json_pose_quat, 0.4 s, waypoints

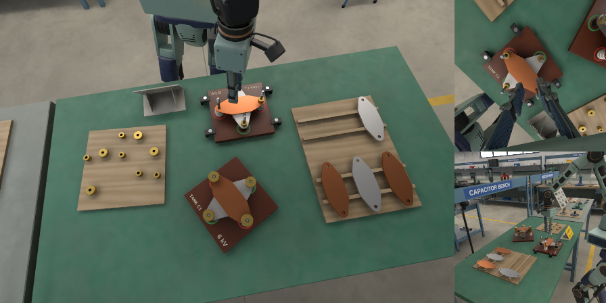R 366 268 144, 0 0 -100, 100 -2 0, 30. Base. Camera 687 334 602, -31 -10 -94, -22 97 -3
{"arm": {"position": [0.366, 0.268, 0.144], "rotation": [0.001, 0.713, 0.701, 0.002], "gripper": 0.030}, "base": [0.000, 0.000, 0.000]}

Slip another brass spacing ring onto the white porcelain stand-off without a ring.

{"arm": {"position": [0.442, 0.140, 0.144], "rotation": [0.003, 0.713, 0.701, 0.000]}}
